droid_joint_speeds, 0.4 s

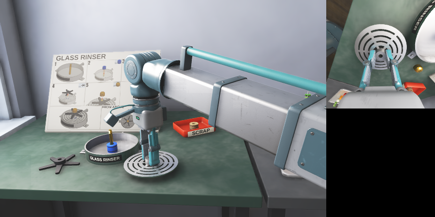R joints 10 100 111 110 0 -100 -78, 709 -121 36, 0 0 -100, 93 -37 0, 26. Torso joints 514. Base. Camera 270 370 362, 59 -75 -29, -79 -61 -6

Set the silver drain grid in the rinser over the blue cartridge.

[-0.01, 0.17, 0.042, 0.042, 0.00, -0.17, 0.01, 1.00, 0.000, 0.000, 0.000, 0.000]
